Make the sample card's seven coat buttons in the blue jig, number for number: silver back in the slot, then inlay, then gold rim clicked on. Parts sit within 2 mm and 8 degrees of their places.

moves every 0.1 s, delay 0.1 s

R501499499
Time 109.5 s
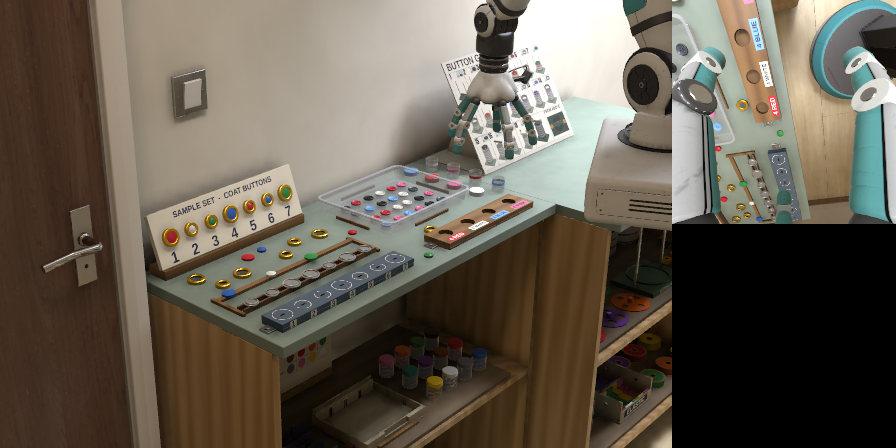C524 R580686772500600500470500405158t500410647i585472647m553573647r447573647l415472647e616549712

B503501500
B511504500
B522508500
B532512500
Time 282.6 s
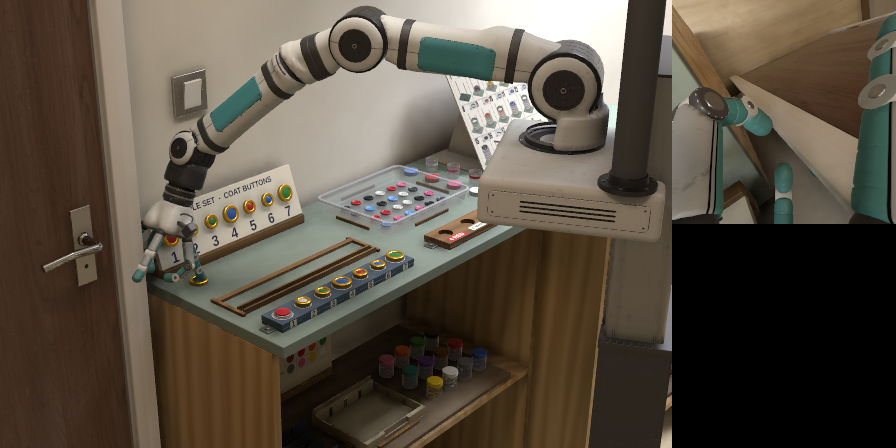C524 R412730703469590470414486549050t500470633i609465633m512538633r482524632l389464631e511614698

R509506476m522477499
R513502482508495493500m522474498
R518498490510500490500m523471497
R529497505513508485500m522467495
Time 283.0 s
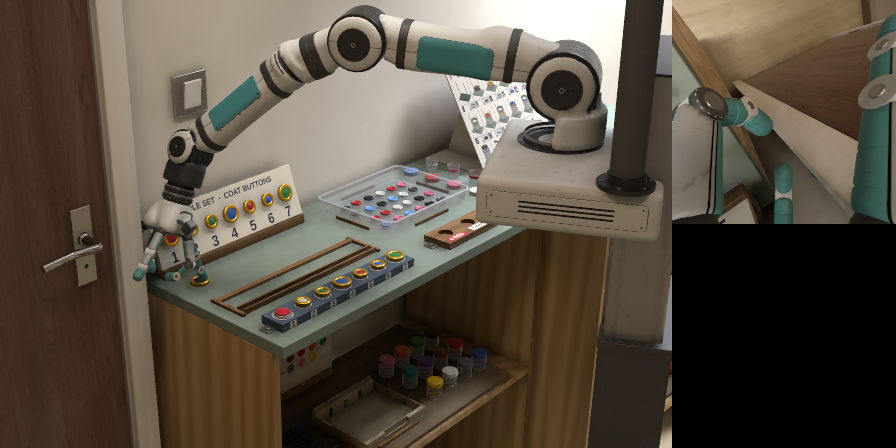C524 R412730703471590468414490549052t500470633i609465633m511540634r482524632l389464631e511614698

R538498520515516482500m519463492
R543504530516521482500m508457487
R542512534515521484500m490452481
R529518528512516489500m481480489
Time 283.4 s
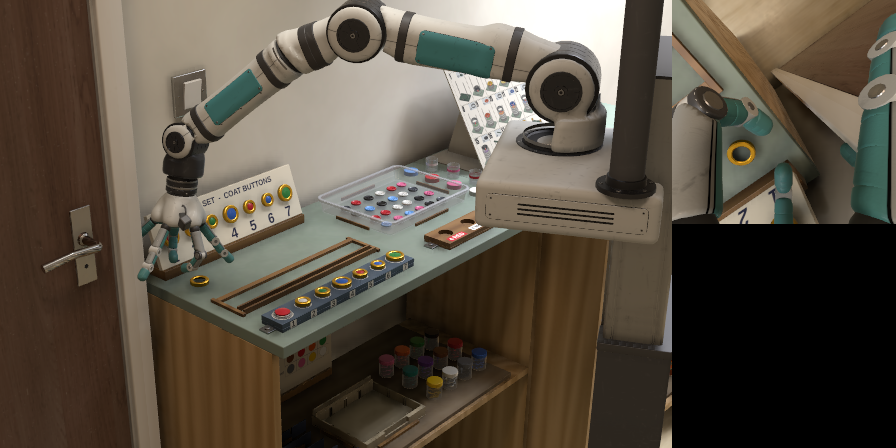C524 R424729710490599488427501569057t500470633i609465633m543528638r482524632l389464631e512608696

R515522519508510493500t500500501m487508501
R507521509504505497500m491516505
R503513503m494514504
R502504500t500500499m497508502
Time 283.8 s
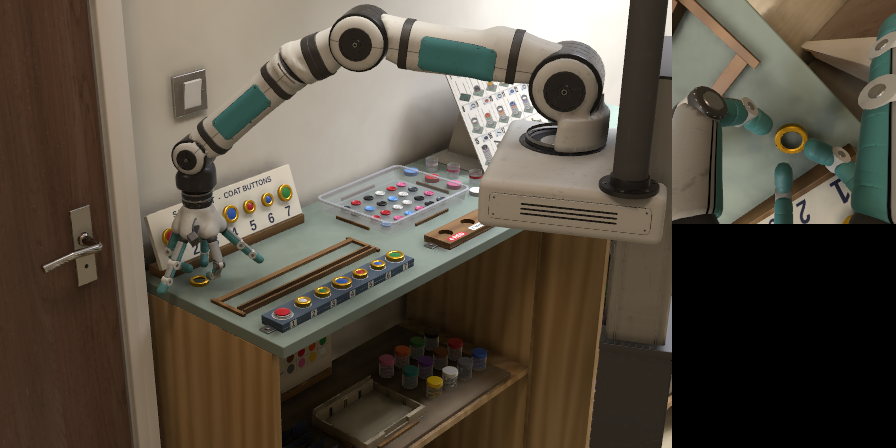C524 R433738720500600500441501580041t500470633i609465633m520516630r482524632l389464631e512614698

hold
hold
hold
R498497503500493500500
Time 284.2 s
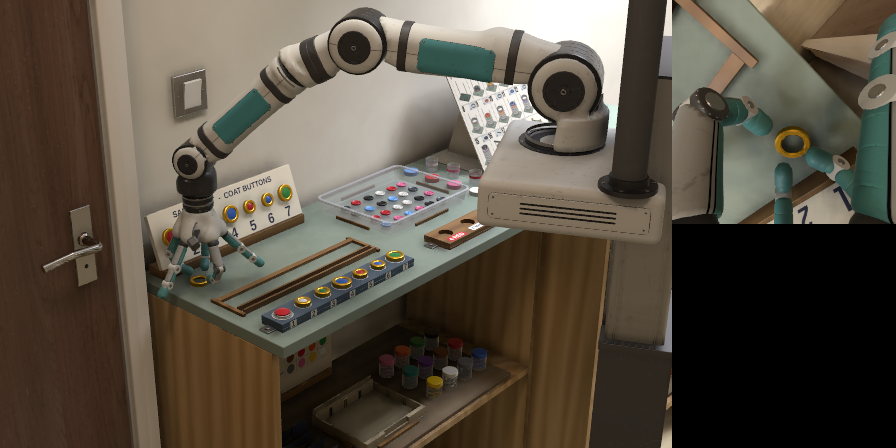C524 R433739720500600500441500581043t500470633i609465633m517524632r482524632l389464631e511615698

R495494506500487500500
R495495507500486500500
R496498506500488500500
R499502503500493500500
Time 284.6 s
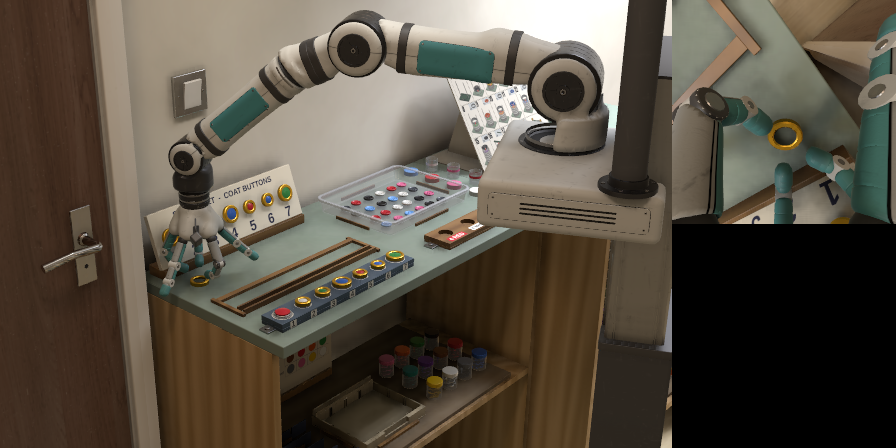C524 R431737722500600500431500573043t500470632i609465633m517524632r482524632l389464631e511616699

R501504501
R501503500
hold
hold
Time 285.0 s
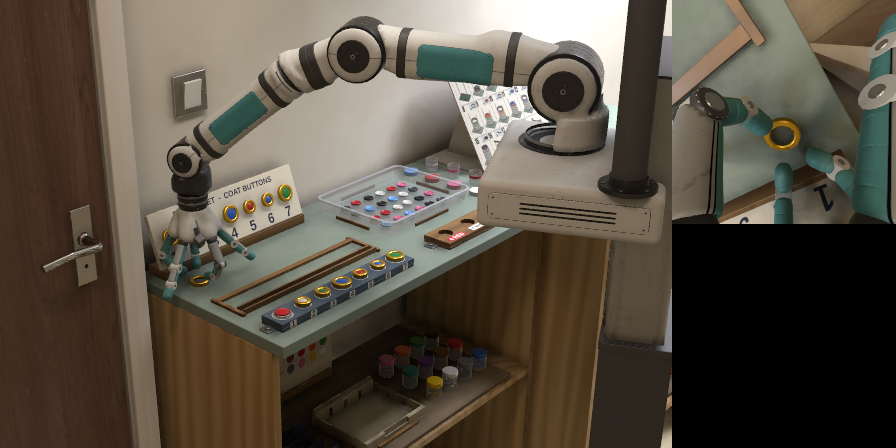C524 R430739723500600500425500566043t500470632i609465633m517524632r482524632l389464631e511619699

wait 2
R502504502
R503508503t500502500m500499500r501499500
R503510502t500503499i503499497l499500499
R502507501t500502500i504498496
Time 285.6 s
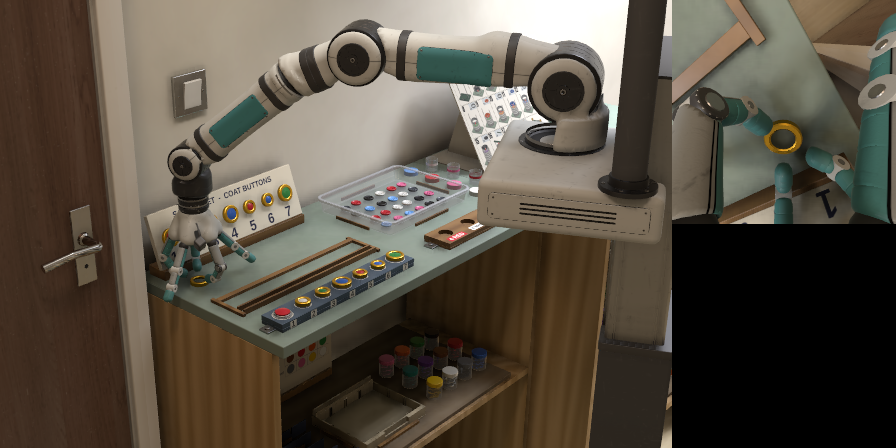C524 R430741723501600500425500567043t500470632i609465633m517524632r482524632l389464631e511620699

R502504501t500504500m498497500r502497500l498500498
Rt500505501m497497501r503496501
Rm497497500r503496500
R501499500t500501500m497496500r503496500
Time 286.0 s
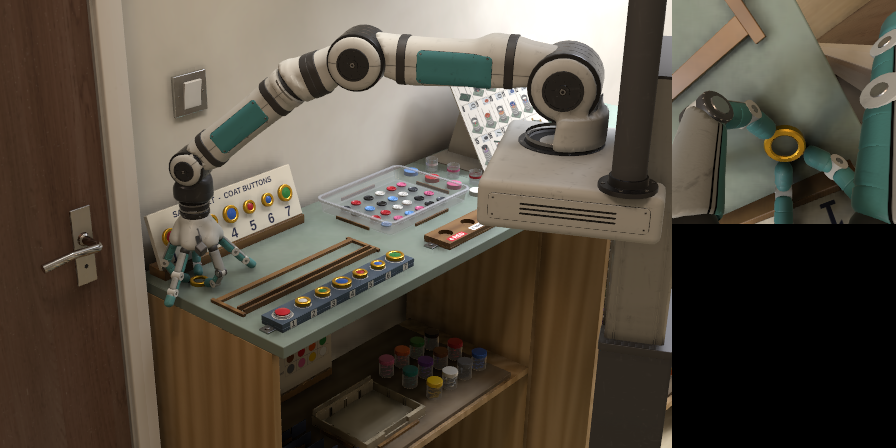C524 R430743723501600500425500567037t500474632i610464632m516522632r484522632l390464632e511622699

Rt500501499m499499499r501499499l498499498
Rt500503497i500501500m499498498r502498498l500499500
Ri497501503m499498498l503501503
R502498499t500504498i495502504m498497498r502498498l505502504
R507493495500501500500i496501503l506502505
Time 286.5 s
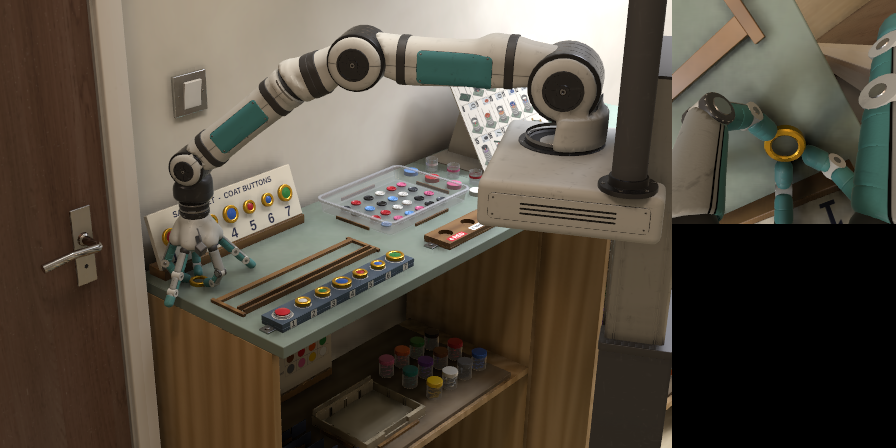C524 R430743723500600500425500567033t500476632i608465634m515521632r486520633l391464632e511622699

R514487488500503500500i496501503l505501504
R524480478500505501500i495502504l505501504
R532475470500507501500l502501502
R539477464500509500500
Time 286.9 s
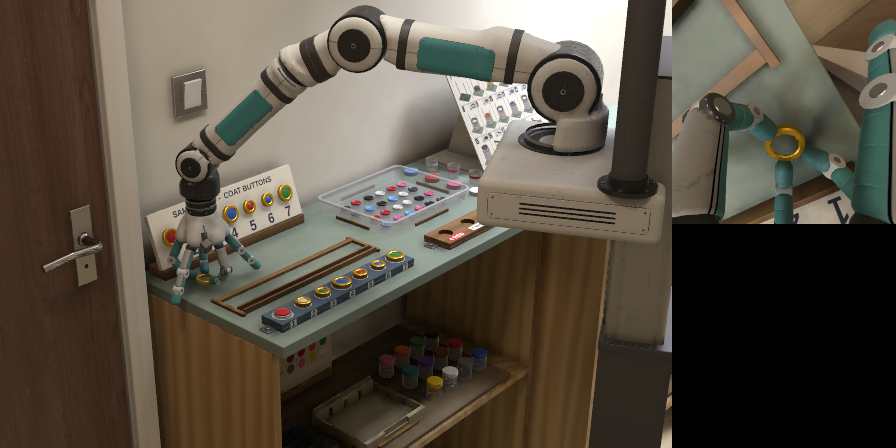C524 R434740720500600501427500569033t500476632i604466637m515521632r486519632l396466637e512610697

R545485458499511499500i500499500
R548493455499511499500
R549497454500511499500
R547499456500511499500
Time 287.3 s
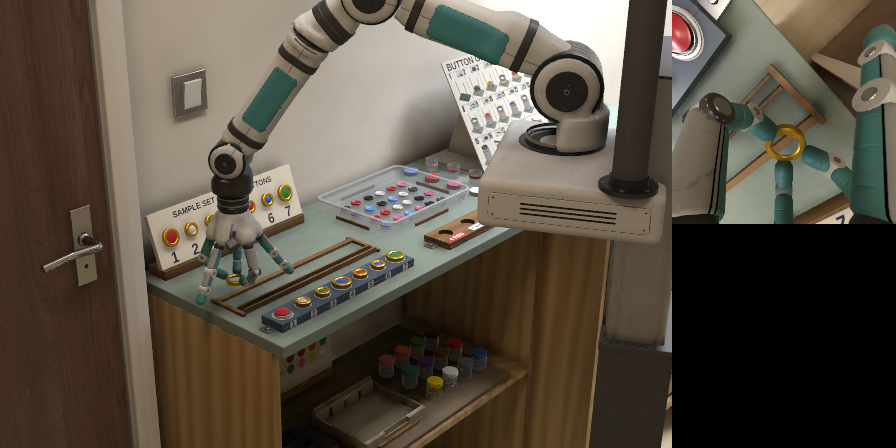C524 R454732700500600500439499580033t500476632i601467639m515521632r486519632l399467639e517589689

R544499460499510500500
R534501469499508500500
R522503481500505499500
R511505491500503499500
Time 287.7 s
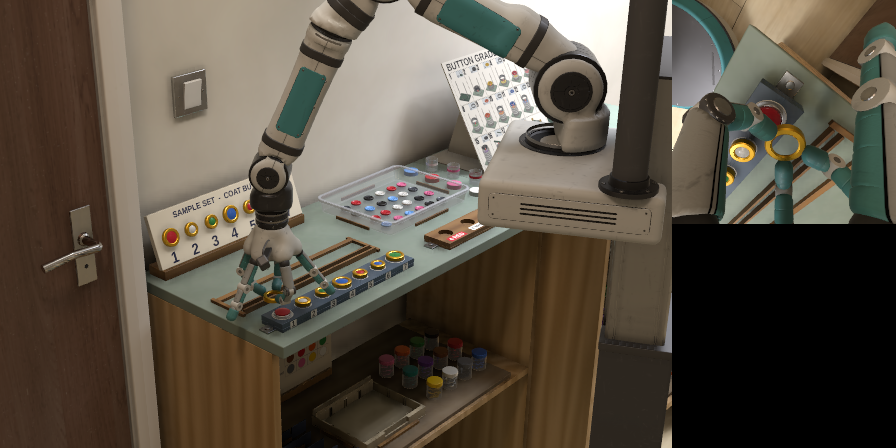C524 R471732683499600501452499588033t500476632i601466639m515521632r486519632l399467639e521580679

R505507497
R502506500499500500500
R501503501
R501500501
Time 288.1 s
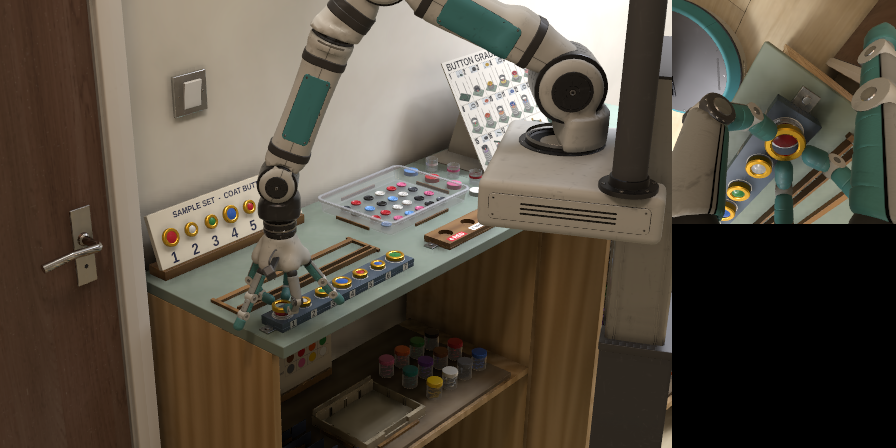C524 R474735680500600500454500589033t500476632i601466639m515521632r486519632l399467639e520581678

hold
hold
R501500501
R502501502
R502502502
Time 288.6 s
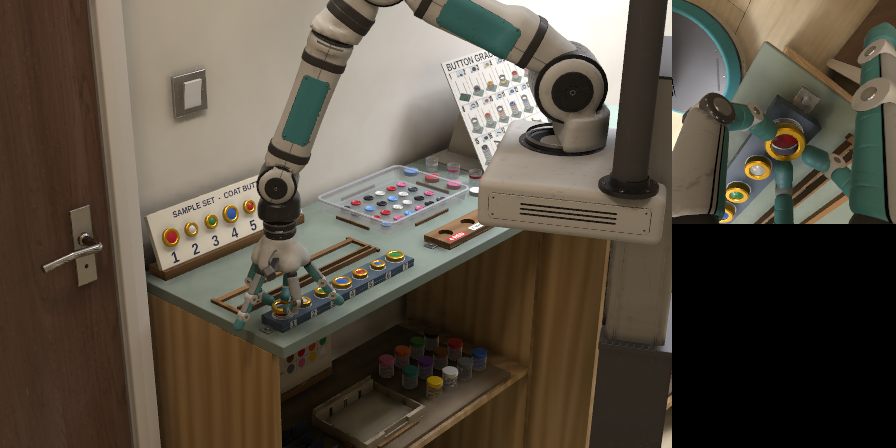C524 R474735681500600500454500589033t500476632i601466639m515521632r486519632l399467639e520581678

R502503501
R501504500
R501503500
R501502501
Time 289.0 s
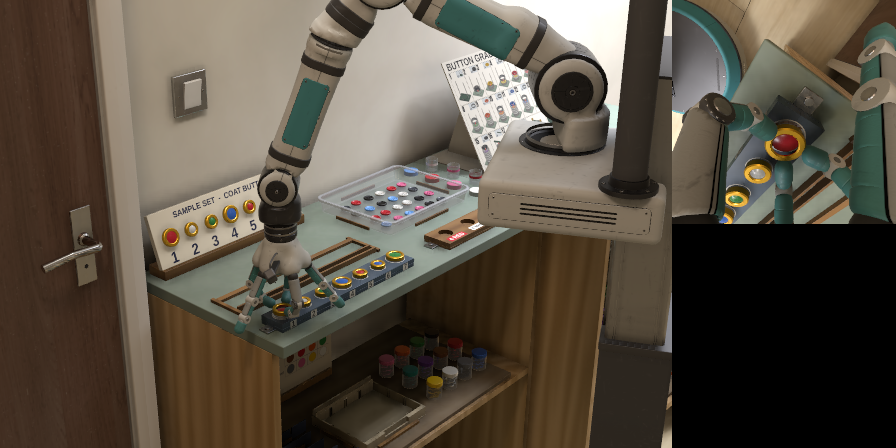C524 R474737681500600500454500589033t500476632i601466639m515521632r486519632l399467639e519583678

R501500501
hold
hold
hold
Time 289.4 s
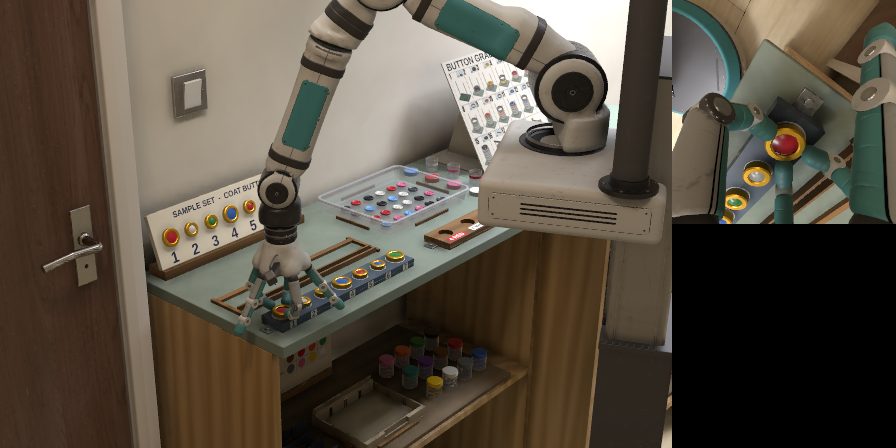C524 R474738681500600500454500589033t500476632i601466639m515521632r486519632l399467639e519583678

Rt500502499i501500499m500497499r500498500
R501502501t500506496i503500498m498494497r502495498l497499497
R501504501t500511493m494490494r506491495
R501507500t500517488i502500498m491486490r509487490l498499498
R501510500t500519486i499500500m490484488r511486488l499499499
R501512501t500520485i498501501m488484487r512485486
R502513501i494502504m488483487r513484486
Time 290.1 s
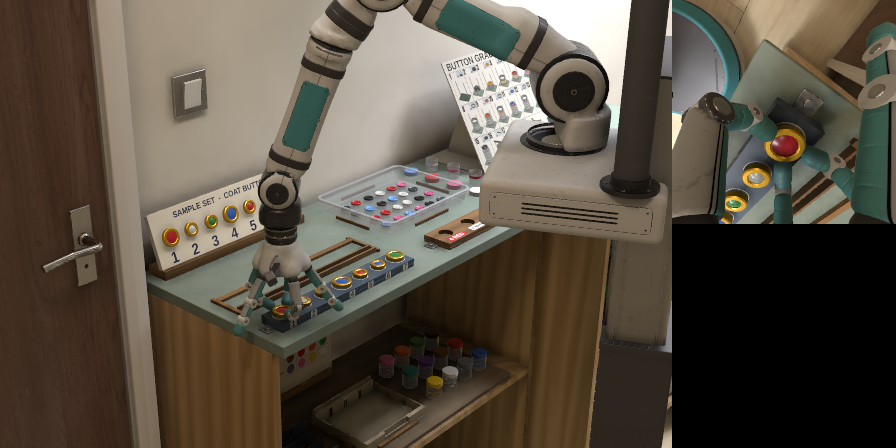C524 R474738681500600500454500589033t500476631i602467638m515521631r485519632l401468641e518584679

R502513501i493502504l498500498
R502512501t500521485
Ri496501502m488482487r514483486
Rt500522485i495502502l497499498
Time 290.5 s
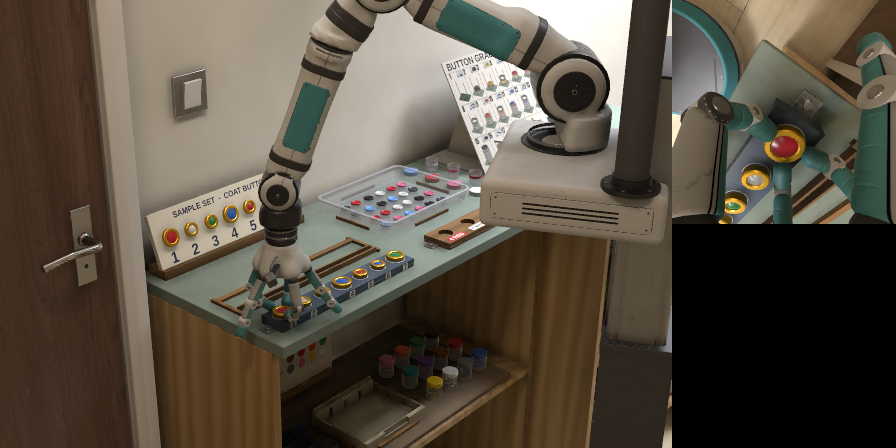C524 R474739681499600500454499589033t500476631i595469642m514521631r484519631l404469642e518584679

hold
hold
R502504501t500512493i500500501m493490494r508491494l499499499
R502498501t500500499i503499499m500499500r500499500l501500501
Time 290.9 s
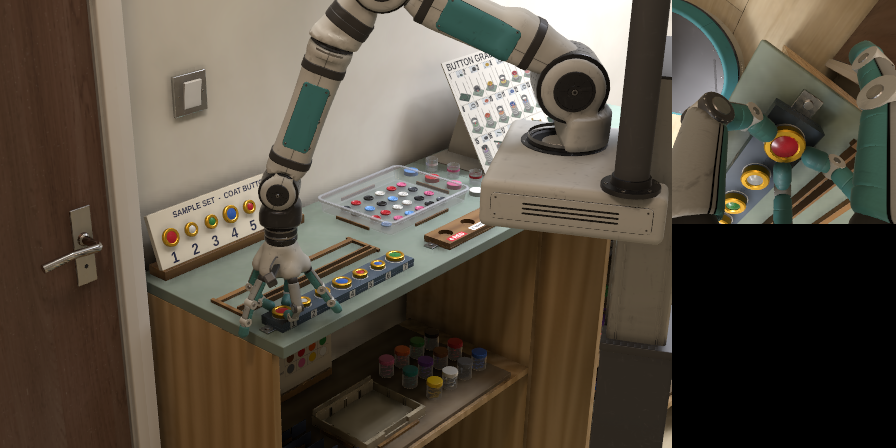C524 R474739681499600500454499589033t500476631i590471644m514521631r484519631l403469642e518584679

R502497501t500499500i502499499m500500499r500500499
Rm501501500r499501500
Rt500499500
R502497500t500498500i502499499m501502500r499502500l498500499
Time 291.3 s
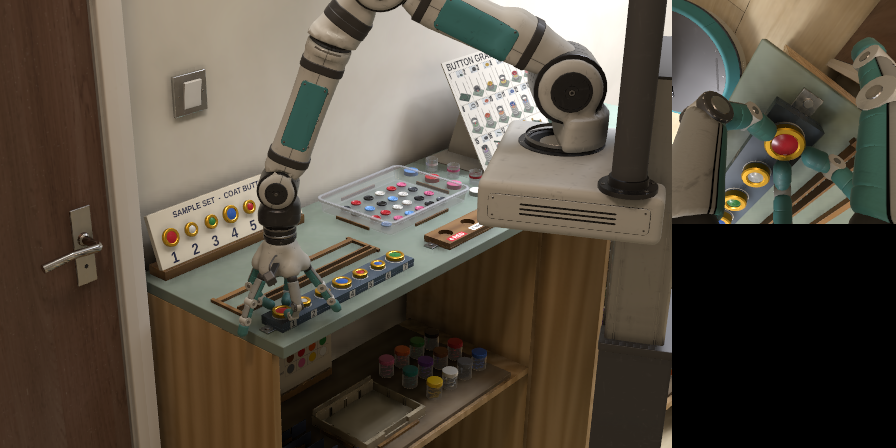C524 R474738681500600500454500589034t500475631i592470643m515521631r484519632l404469643e519583679

R501493500t500497500i509497495m502502500r498504500l493498495
R502486499t500496501i513496492m502502501r499504501l492497494
R507473495i513496491r499503501l489496491
R512463490t500498501i511497491m501501501
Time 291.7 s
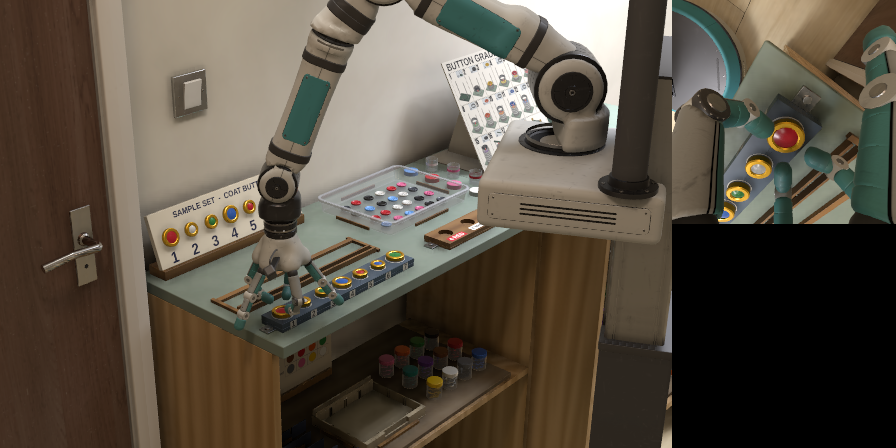C524 R474735681500600500454500589040t500472631i600467639m516523631r483522632l400468640e520581678

R513458488t500498501i508498493m502502501r499502501l492498494
R512460489i505498496r499502500
R508469494l496499497
R503481499i501499499l496498496
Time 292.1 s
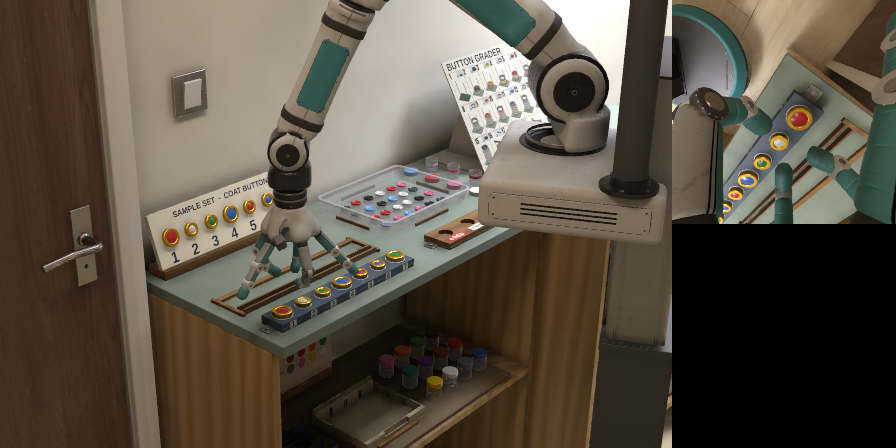C524 R479717675500600500454500589045t500470633i612464630m518525633r482525633l392465633e530567675

R501491501l496498496
hold
hold
hold
hold
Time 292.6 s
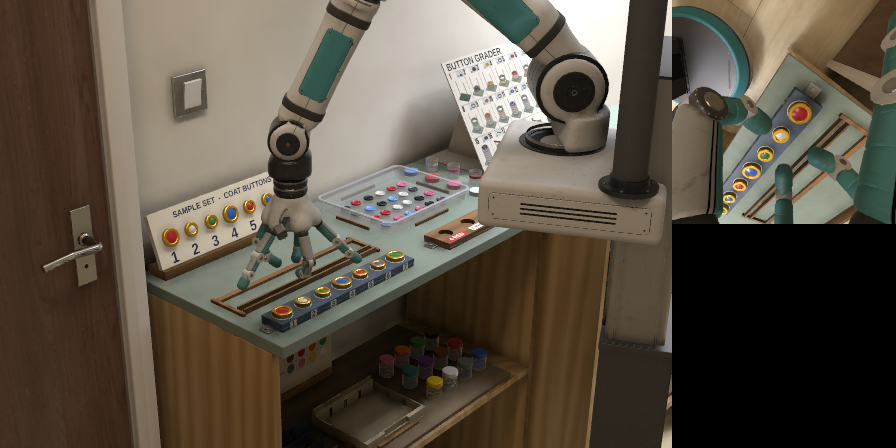C524 R479713675500600500454500589046t500469633i612463629m518525633r482525632l389464631e533564675

hold
hold
R501500502
hold
R501499501
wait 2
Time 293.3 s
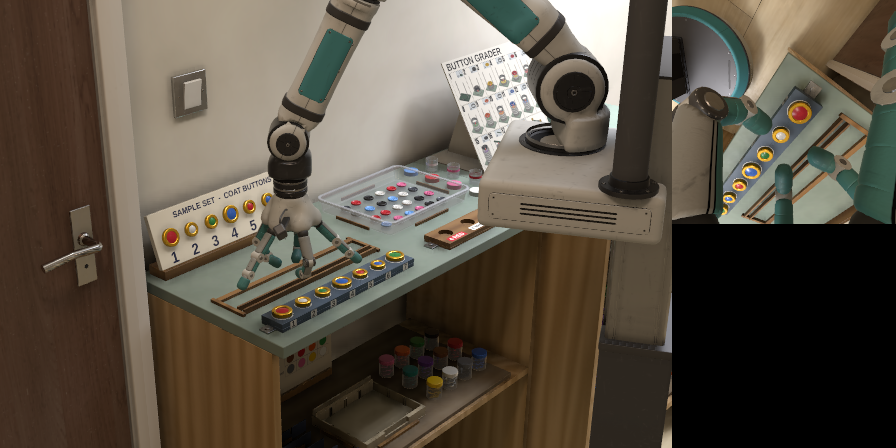C524 R479714676500600500454500589046t500469633i612463629m518525633r482525632l389463631e533564675

hold
hold
hold
hold
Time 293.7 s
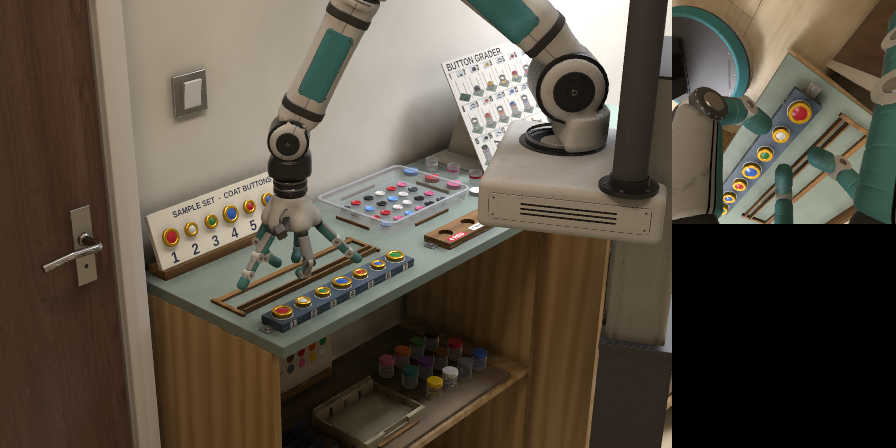C524 R479714676500600500454500589046t500469633i612463629m518525633r482525632l389463631e533564675

hold
hold
hold
hold
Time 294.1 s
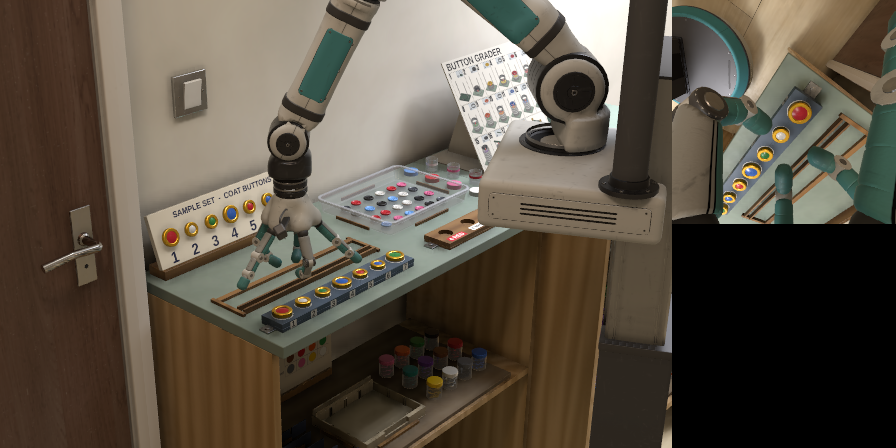C524 R479714676500600500454500589046t500469633i612463629m518525633r482525632l389463631e533564675

done
